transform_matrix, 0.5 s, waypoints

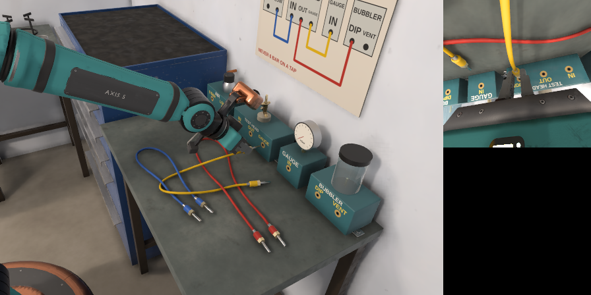R 763 -115 50, 69 -10 -71, 14 99 -1, 13. Camera 232 -662 606, 51 62 -59, 79 -61 4
matrix: -0.705 0.142 0.695 0.763 0.096 0.990 -0.104 -0.115 -0.703 -0.007 -0.712 0.050; gripper: 0.013

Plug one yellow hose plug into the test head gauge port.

matrix: -0.708 0.142 0.692 0.767 0.099 0.990 -0.102 -0.117 -0.700 -0.004 -0.714 0.050; gripper: 0.000
